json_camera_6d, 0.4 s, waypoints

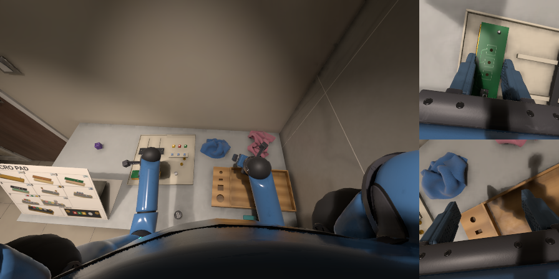R 163 103 739, 2 4 100, 92 39 -3, 94. L -349 176 828, -47 48 74, -1 -84 54, 41. Base. Camera 840, 0 -54 -84
{"right": {"position": [0.163, 0.103, 0.739], "rotation": [0.389, -0.921, 0.034, 0.921, 0.388, -0.032], "gripper": 0.094}, "left": {"position": [-0.349, 0.176, 0.828], "rotation": [-0.883, -0.245, -0.400, -0.011, -0.841, 0.540], "gripper": 0.041}, "base": [0.000, 0.000, 0.000]}

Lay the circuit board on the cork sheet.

{"right": {"position": [0.163, 0.103, 0.739], "rotation": [0.389, -0.921, 0.033, 0.921, 0.388, -0.031], "gripper": 0.094}, "left": {"position": [-0.349, 0.178, 0.833], "rotation": [-0.883, -0.245, -0.400, -0.011, -0.841, 0.541], "gripper": 0.031}, "base": [0.000, 0.000, 0.000]}
